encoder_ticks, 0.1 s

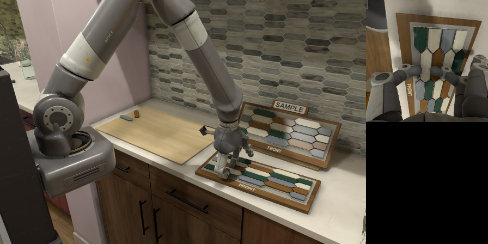R joints 23 33 -4 118 9 29 -65, 511 -196 24, 12 3 -99, 95 29 12, 16, tips 0 -23 158, 30 114 166, 0 16 160, -30 111 168. Torso joints 847. Base. Camera -142 -779 620, 56 71 -43, 78 -63 -3
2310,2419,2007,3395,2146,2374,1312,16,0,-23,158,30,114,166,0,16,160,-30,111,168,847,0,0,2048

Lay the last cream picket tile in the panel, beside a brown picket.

2311,2419,2007,3395,2146,2374,1312,14,0,-22,157,30,116,165,0,15,160,-30,111,167,847,0,0,2048
